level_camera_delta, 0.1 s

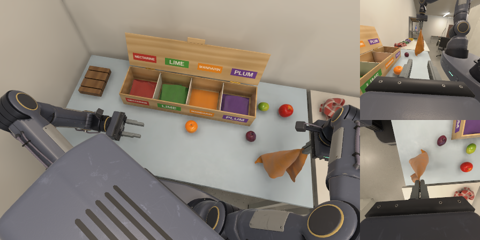R 428 707 225, 2 100 0, 20 0 98, 2. L -165 814 343, 98 0 -19, -19 0 -98, 40. Base. Camera 1003, 0 90 43, 100 0 0

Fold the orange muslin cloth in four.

R486475503499500496498 L500500500 B500500500
